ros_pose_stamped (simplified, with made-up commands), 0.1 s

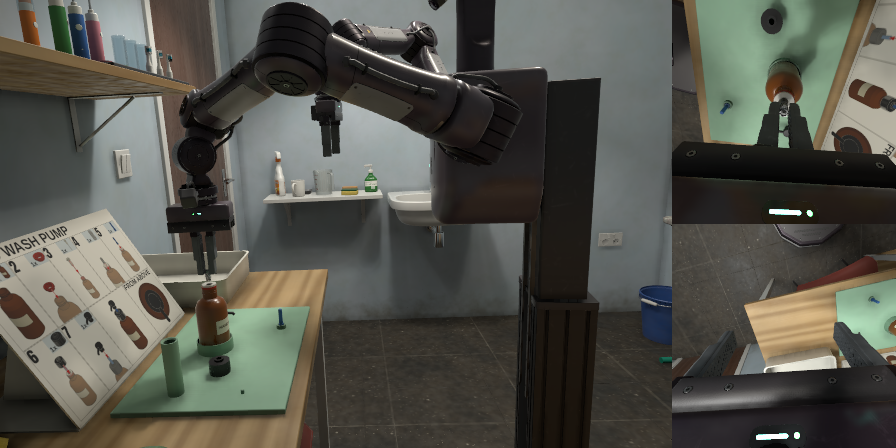R 382 -186 363, 0 0 -100, 0 100 0, 110. L 557 202 175, 0 0 -100, 98 21 0, 9. Base. Camera 165 951 415, 18 -96 -21, -98 -18 -5
right_pose: {position: {x: 0.3817, y: -0.1861, z: 0.3626}, orientation: {x: 0.000, y: -1.000, z: 0.001, w: 0.001}}
right_gripper: {position: 0.1100}
left_pose: {position: {x: 0.5569, y: 0.2021, z: 0.1746}, orientation: {x: 0.630, y: 0.777, z: 0.000, w: 0.000}}
left_gripper: {position: 0.0094}
base: {forward: 0.0000, left: 0.0000, turn_left: 0.000}

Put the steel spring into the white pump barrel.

right_pose: {position: {x: 0.3819, y: -0.1860, z: 0.3626}, orientation: {x: 0.000, y: -1.000, z: 0.001, w: 0.001}}
left_pose: {position: {x: 0.5569, y: 0.2020, z: 0.1639}, orientation: {x: 0.629, y: 0.777, z: 0.000, w: 0.000}}
left_gripper: {position: 0.0085}
base: {forward: 0.0000, left: -0.0001, turn_left: 0.000}
